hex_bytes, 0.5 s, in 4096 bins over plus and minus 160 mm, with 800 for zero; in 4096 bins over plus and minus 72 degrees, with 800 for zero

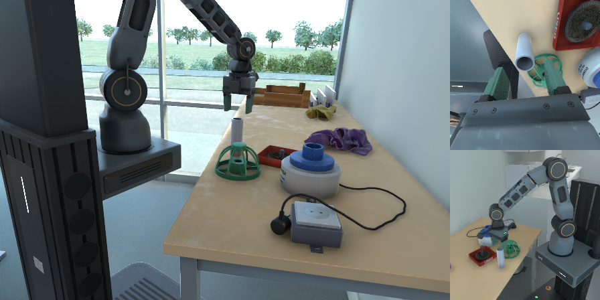R 52 216 1031, 0 100 -1, 92 -1 -38, 64. Base. Camera 382, 1 33 94, 100 -4 0

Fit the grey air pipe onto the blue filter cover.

8017F7A1D8028067F9529800800800
